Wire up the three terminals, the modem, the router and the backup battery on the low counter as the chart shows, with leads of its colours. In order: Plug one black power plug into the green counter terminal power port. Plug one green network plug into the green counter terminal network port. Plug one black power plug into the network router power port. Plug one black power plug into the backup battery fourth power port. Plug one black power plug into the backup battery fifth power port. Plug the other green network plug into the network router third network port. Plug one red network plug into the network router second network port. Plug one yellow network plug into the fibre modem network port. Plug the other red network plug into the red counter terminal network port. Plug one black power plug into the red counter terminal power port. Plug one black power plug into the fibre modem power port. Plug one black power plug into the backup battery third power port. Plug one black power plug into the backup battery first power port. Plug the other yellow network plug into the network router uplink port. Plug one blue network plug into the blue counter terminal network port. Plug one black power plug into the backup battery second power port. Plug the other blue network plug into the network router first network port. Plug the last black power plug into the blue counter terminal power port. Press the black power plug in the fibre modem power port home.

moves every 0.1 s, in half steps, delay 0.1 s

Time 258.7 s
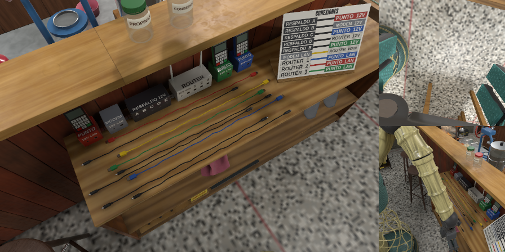C561 R663663368500600500590500544112e636500318

hold
B505500504
B516500514
B530501526
R491504508 B542501535
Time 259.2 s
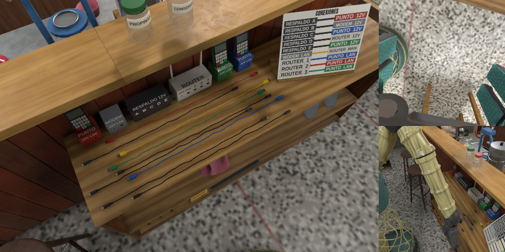C561 R656663373499600501588500547112e633500322

B548502539
R495500503 B547502541
R499496496 B542501535
B531501525
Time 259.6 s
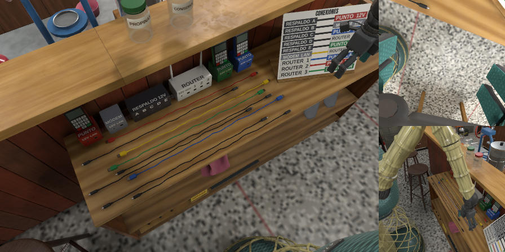C561 R623664398500600500582500557112e607500342

B517500514
R506496493
R508496494
hold
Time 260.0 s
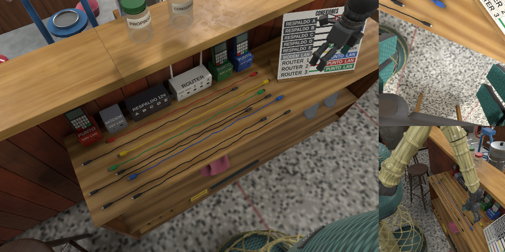C561 R614663404500600500580500560112e596500350

hold
hold
R498500499
R495502494499500502500
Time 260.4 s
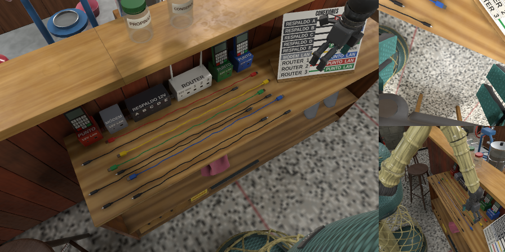C561 R613664404500600500580500560112e596500350

R483506493497498503500
R471512492493496504500
R462518489490496505500e513510514
R453522484489496509500e522512519
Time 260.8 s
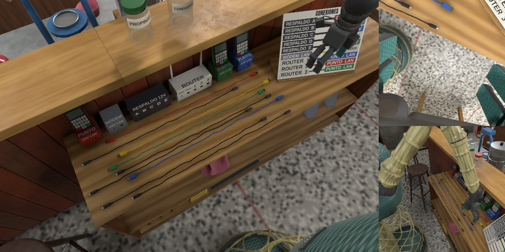C561 R609666403497600496579504561112e596501351

R444522477488494513500e521514521
R434524475486492513500e522518523
R425524472483490514500e528522527
R418522468481490515500e529524529
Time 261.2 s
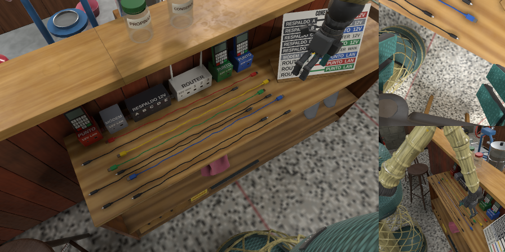C561 R596671398490598486575517564112e600504356

R413518464478490517500e535528531
R407514461478488517500e539532532
R404508457478488519500e542534533
R401500453476488518500e544536536
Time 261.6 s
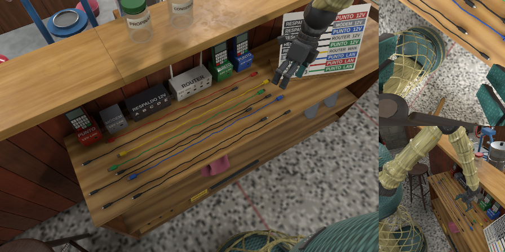C561 R576675389481593469566535566112e606510362

R406496443475486516500e543542538
R416496432471484512500e543548540
R431500415469484506500e542556543
R445502403471484500500e542560543
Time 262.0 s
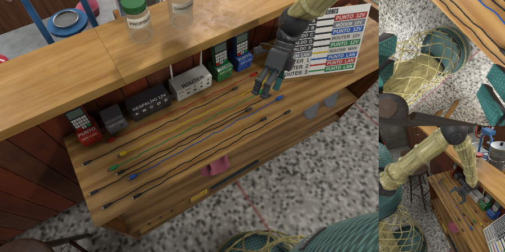C561 R557674376477583449555554564112e613519370

R456498400472482496500e540566543
R467494405475480493500e540570541
R475488416480480490500e543570538
R480484425484482489500e544572536
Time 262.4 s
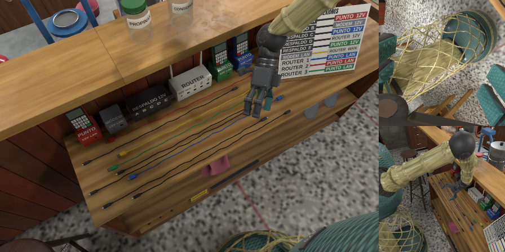C561 R549674355490573432549563560112e621532379

R484482439491482489500e545572532
R489480453496484491500e544574527
R491480468503486490500e545570524
R493480481509488492500e548568520
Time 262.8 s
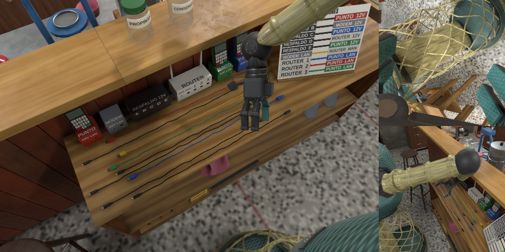C561 R545670343506570428546562564112e630547385

R496480493513492491500e547566516
R496478505517498492500e551562511
R497478518521502494500e552560507
R498478527524504495500e549556504
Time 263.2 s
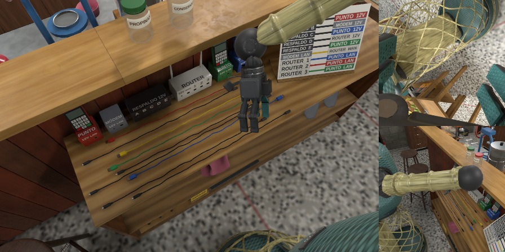C561 R544665343513577438547550573112e640560389

R499478533528508496500e548552501
R499476539530512496500e546548499
R501476546530516498500e549546496
R504474551530520498500e548540493
